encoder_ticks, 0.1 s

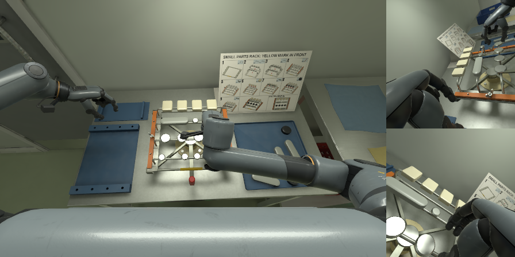R joints 25 43 -70 127 -1 -87 85, 434 -52 189, 3 1 -100, 100 -6 3, 40, tips 17 18 124, 26 75 125, 6 75 124, -13 40 66. L joints 17 85 -32 104 123 -48 -45, 493 321 231, -12 -23 -97, -64 76 -11, 24, tips 17 -18 124, 26 -74 125, 6 -44 75, -13 -40 66. Torso joints 869. Base. Head 0 60. Camera 117 -1 753, 50 0 -87, 0 -100 0
2334,2534,1255,3491,2035,1059,3017,40,17,18,124,26,75,125,6,75,124,-13,40,66,2245,3014,1680,3229,3451,1502,1537,24,17,-18,124,26,-74,125,6,-44,75,-13,-40,66,869,0,0,2048,2047,2730

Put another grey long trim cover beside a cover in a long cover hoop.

2245,2662,1271,3578,1999,1092,3049,40,17,18,124,26,75,125,6,75,124,-13,40,66,2245,3015,1680,3231,3450,1503,1538,24,17,-18,124,26,-74,125,6,-44,75,-13,-41,66,869,0,0,2048,2048,2730
